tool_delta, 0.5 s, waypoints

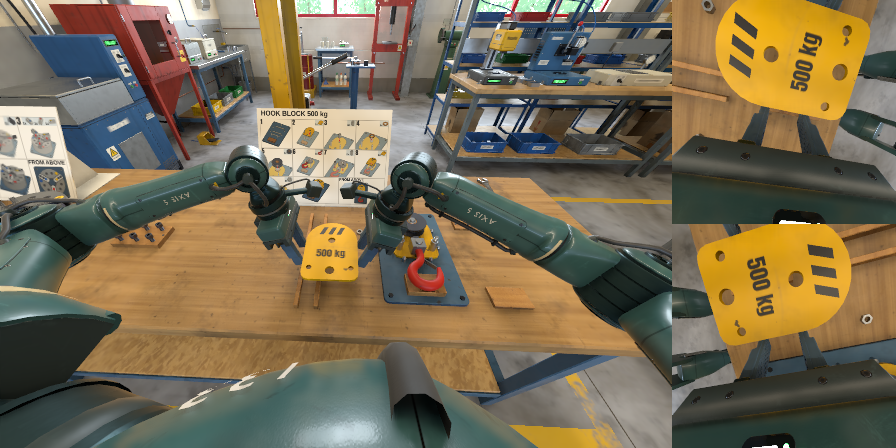R 57 384 316, -32 95 2, 5 0 100, 40. L -79 381 321, 30 95 -2, -4 -1 -100, 40. Base. Head 14 43. Camera 1338, 0 68 73, 100 0 0

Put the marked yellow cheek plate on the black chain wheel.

R442543474500505499499 L589456522501505500500
